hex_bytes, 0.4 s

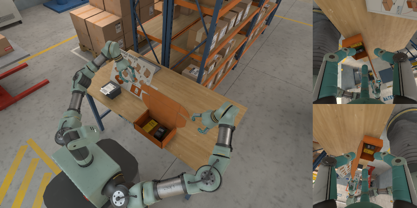R 242 820 558, -28 88 37, -83 -3 -55, 51, tips 0 -34 147, 29 17 146, -29 17 146. L -162 853 944, 44 87 -23, 45 0 89, 51, tips 0 34 147, 29 -17 147, -29 -17 146. Base. Camera 1952, 1 76 64, 100 -1 0

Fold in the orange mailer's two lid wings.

7E46969437CA7CC726A39800800800800800800800800800802809803800800800A26800800800800800800800800800800800800
